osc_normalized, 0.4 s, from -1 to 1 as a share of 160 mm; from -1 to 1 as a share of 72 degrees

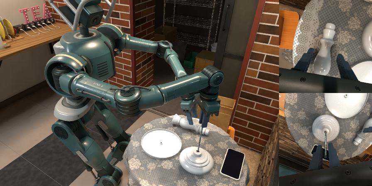R 594 -168 981, 0 -1 -100, -42 91 -1, 15. L 557 40 830, 30 -8 -95, -25 -97 0, 58. Base. Camera 542 -892 1562, -23 81 -54, 96 27 -1

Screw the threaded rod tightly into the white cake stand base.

[0.000, 0.002, 0.001, 0.000, 0.000, -0.043, 1.00, 0.000, 0.000, 0.000, 0.000, 0.000, 0.000, -0.05, 0.000, 0.000, 0.000]
